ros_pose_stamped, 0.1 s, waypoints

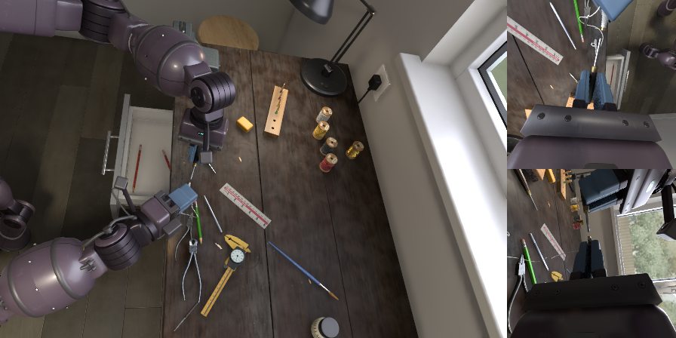R 770 131 905, 54 84 0, 0 0 100, 5. L 764 230 914, 1 -23 -97, -100 -4 0, 11. Camera 797 -232 1639, 11 54 -83, 95 18 25
right_pose: {position: {x: 0.7701, y: 0.1308, z: 0.9051}, orientation: {x: 0.199, y: 0.679, z: 0.678, w: 0.200}}
right_gripper: {position: 0.0047}
left_pose: {position: {x: 0.7644, y: 0.2302, z: 0.9142}, orientation: {x: 0.716, y: -0.689, z: 0.083, w: 0.079}}
left_gripper: {position: 0.0114}

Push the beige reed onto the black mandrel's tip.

right_pose: {position: {x: 0.7703, y: 0.1330, z: 0.9050}, orientation: {x: 0.199, y: 0.679, z: 0.678, w: 0.200}}
right_gripper: {position: 0.0042}
left_pose: {position: {x: 0.7644, y: 0.2305, z: 0.9141}, orientation: {x: 0.716, y: -0.689, z: 0.083, w: 0.079}}
left_gripper: {position: 0.0000}
